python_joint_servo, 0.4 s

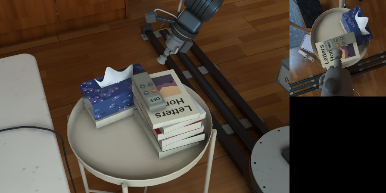R joints 62 27 47 123 -74 19 -132, 516 -176 763, 48 -18 -86, -12 -98 14, 40. Torso joints 300. Camera 810 545 1347, -24 -70 -67, -94 35 -3
arm.servo_j([1.082, 0.476, 0.814, 2.143, -1.287, 0.324, -2.299])
arm.gripper.move(0.040)
torso.move(0.300)

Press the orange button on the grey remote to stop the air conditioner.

arm.servo_j([1.182, 0.421, 0.917, 2.168, -1.144, 0.343, -2.428])
